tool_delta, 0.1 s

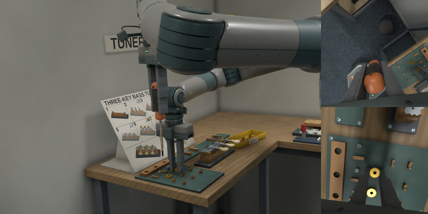R 31 450 1184, 1 100 0, 81 0 -59, 23. L -13 176 913, 1 100 0, -44 0 90, 33. Base. Camera 475, -1 19 98, 100 6 0

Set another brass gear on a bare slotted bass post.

R511502471500500500477 L500500500500500500490 B500500500
